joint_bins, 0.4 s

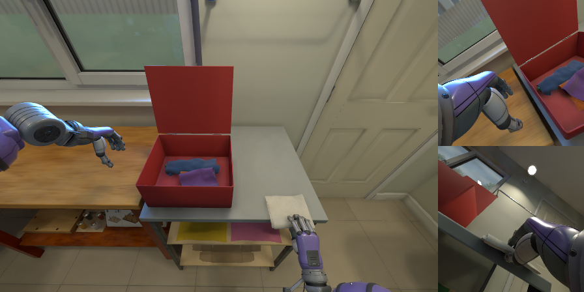R joints 27 47 -100 79 -86 -95 148, 340 -254 858, 93 1 -37, 37 0 93, 7, tips 15 36 124, 21 57 125, 4 58 125, -13 54 122. L joints 76 75 -77 105 65 -51 38, 472 340 1055, 0 -8 -100, -100 1 0, 60, tips 15 -10 124, 21 -85 126, 4 -84 125, -13 -85 121. Torso joints 541. Base. Head 0 42. Camera 85 0 1442, 74 0 -67, 0 -100 0

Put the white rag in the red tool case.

128 128 128 128 128 128 128 0 128 133 128 128 123 128 128 123 128 128 124 128 128 128 128 128 128 128 128 159 128 128 128 128 128 128 128 128 128 128 128 128 128 128 128 128 128 128
